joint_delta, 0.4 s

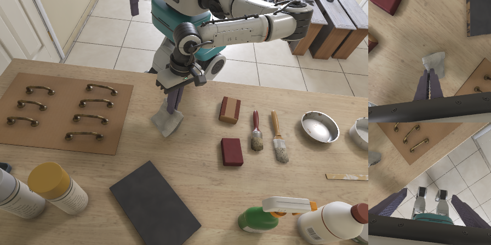R joints 136 -2 -97 71 -44 97 -107, 366 70 250, 0 0 -100, 0 -100 0, 128. L joints -24 110 27 109 104 -79 -62, 422 410 63, 14 0 -99, 99 0 14, 5. Torso joints 231. Camera 728 748 666, -41 -37 -83, -75 65 8

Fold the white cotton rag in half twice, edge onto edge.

L499501501499502500499499
